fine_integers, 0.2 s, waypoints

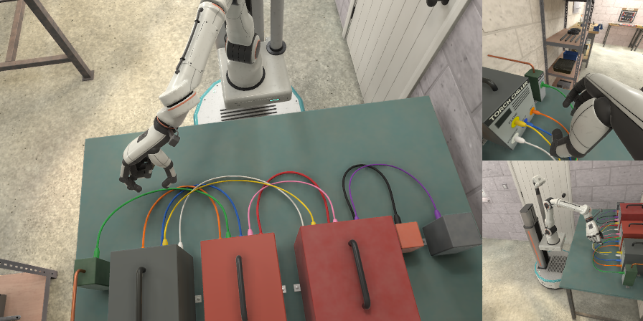R 647 -336 1041, 51 -2 -86, -3 -100 0, 36, tips 21 27 164, 21 108 168, 9 62 105, -14 57 94, -31 55 85. Base. Camera 1034 -56 2021, -40 -1 -92, 13 99 -7
64730,-33635,104111,30189,-431,8344,3616,2146,2743,16431,2149,10801,16825,853,6177,10531,-1410,5697,9374,-3065,5538,8480,0,0,0

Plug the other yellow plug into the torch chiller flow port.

62639,-33539,105534,30250,-442,8209,4422,2246,2143,17631,2115,11216,17762,839,6196,10491,-1422,5742,9311,-3035,5541,8500,3,5,1
